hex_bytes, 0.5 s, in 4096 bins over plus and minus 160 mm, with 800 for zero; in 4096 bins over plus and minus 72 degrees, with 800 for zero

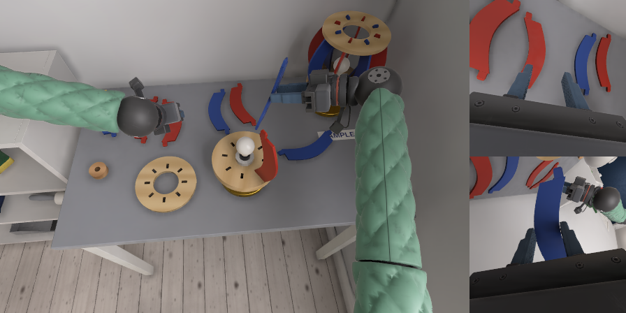R 106 471 450, -90 35 27, -39 -32 -87, 40. L -182 606 488, 12 77 62, 97 -23 10, 49. Base. Camera 697, 0 86 51, 100 0 0

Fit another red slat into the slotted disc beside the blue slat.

8888FE9B477A8EA60FB117B473C9A482C8829748DD800800800
